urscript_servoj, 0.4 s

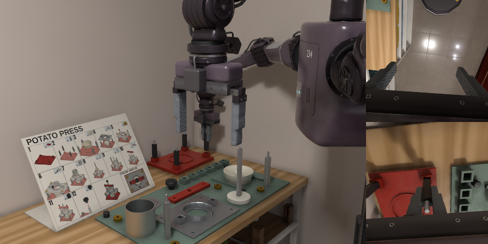R joints 78 79 -106 51 -66 15 16, 356 -689 106, 0 0 -100, -76 65 0, 15. L joints 167 51 -144 123 -82 42 -165, 377 278 423, 0 0 -100, -78 62 0, 110. Torso joints 864. Base. Camera 393 926 615, 4 -96 -26, -100 -4 -1
servoj([1.3644, 1.3801, -1.8496, 0.8894, -1.1558, 0.2641, 0.2842]) # right
rq_move(220) # right
servoj([2.9198, 0.8871, -2.5065, 2.1406, -1.4269, 0.7252, -2.8876]) # left
rq_move(0) # left
set_torso([0.864])
set_base([0.000, 0.000, 0.0000])

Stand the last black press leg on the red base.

servoj([1.3331, 1.3724, -1.8502, 0.8777, -1.1227, 0.2942, 0.2904]) # right
rq_move(255) # right
set_base([0.000, 0.000, 0.0002])
